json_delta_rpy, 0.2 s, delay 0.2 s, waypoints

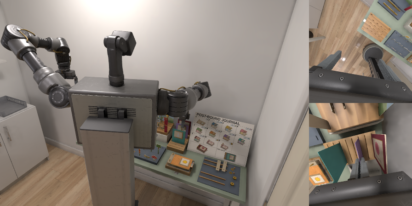R 602 -359 944, 0 0 -100, 94 -33 0, 3. L 425 436 1292, 0 0 -100, 0 -100 0, 110. Base. Camera -719 -216 1797, 89 6 -45, 8 -100 3

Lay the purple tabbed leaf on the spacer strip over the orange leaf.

{"right": {"position": {"x": -0.8, "y": -0.1, "z": 26.2}, "rotation": {"roll": 0.1, "pitch": -0.1, "yaw": 0.0}, "grip": 0.00}, "left": {"position": {"x": -0.8, "y": 0.2, "z": 0.2}}, "base": {"forward": -0.1, "left": 0.0, "turn_left": 0.0}}
